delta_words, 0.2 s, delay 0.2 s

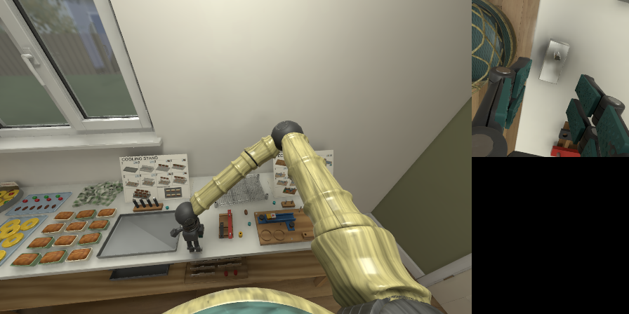R -188 767 357, 1 100 0, -1 0 100, 52. Base. Camera 861, 0 60 80, 100 0 0

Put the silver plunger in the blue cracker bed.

R left 5 down 9 tipaway 0 close 13 B500500500
